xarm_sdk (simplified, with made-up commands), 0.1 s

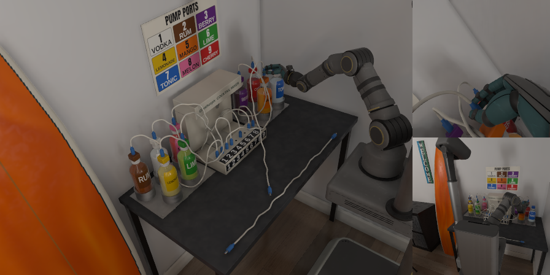R 683 -206 265, 90 42 -10, 43 -90 4, 8, tips 13 28 105, 20 47 106, 6 50 105. Base. Camera -150 1048 1072, 56 -55 -62, -75 -65 -11
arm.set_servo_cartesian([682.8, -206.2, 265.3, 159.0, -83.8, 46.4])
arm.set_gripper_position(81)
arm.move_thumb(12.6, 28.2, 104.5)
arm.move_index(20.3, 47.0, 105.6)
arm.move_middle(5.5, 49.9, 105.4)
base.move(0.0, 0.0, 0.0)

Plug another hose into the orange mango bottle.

arm.set_servo_cartesian([683.2, -206.9, 258.9, 173.0, -84.1, 32.5])
arm.set_gripper_position(0)
arm.move_thumb(14.8, 48.5, 96.6)
arm.move_index(17.9, 36.7, 101.6)
arm.move_middle(4.7, 39.1, 100.4)
base.move(0.1, -0.1, 0.0)
